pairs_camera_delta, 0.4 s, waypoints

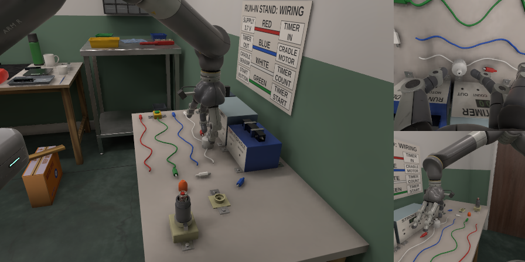R 37 2 874, -2 90 44, -29 -43 86, 52, tips 0 -39 176, 30 125 157, 0 37 178, -30 125 157. Camera 1221, 2 -90 -44

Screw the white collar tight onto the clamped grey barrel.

position x=+0 y=+24 z=+13 rotation rx=+0.1 ry=+1.5 rz=+0.7 thumb thumb_x=+0 thumb_y=+0 thumb_z=+0 index index_x=+0 index_y=+0 index_z=+0 middle middle_x=+0 middle_y=+0 middle_z=+0 ring ring_x=+0 ring_y=+0 ring_z=+0
